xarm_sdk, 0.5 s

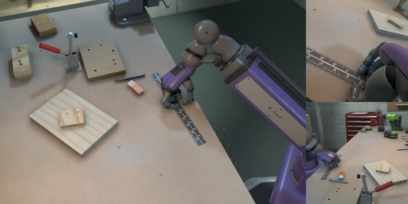R 488 92 -4, -22 19 -96, 63 78 0, 9, tips 17 28 104, 18 68 104, 6 36 87, -9 31 78, -18 33 70. Camera 248 736 761, 30 -61 -74, -89 -45 0
arm.set_servo_cartesian([487.7, 91.9, -3.9, 179.7, -16.9, 140.9])
arm.set_gripper_position(86)
arm.move_thumb(17.3, 27.5, 103.6)
arm.move_index(17.6, 67.6, 104.4)
arm.move_middle(6.2, 36.4, 86.7)
arm.move_ring(-8.6, 31.5, 78.3)
arm.move_little(-18.5, 32.5, 70.5)

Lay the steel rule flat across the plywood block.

arm.set_servo_cartesian([487.4, 92.0, -5.9, 179.9, -16.9, 140.9])
arm.set_gripper_position(23)
arm.move_thumb(18.5, 33.1, 102.7)
arm.move_index(19.0, 60.2, 103.5)
arm.move_middle(6.3, 35.4, 84.7)
arm.move_ring(-8.6, 30.5, 75.3)
arm.move_little(-17.5, 31.5, 68.5)
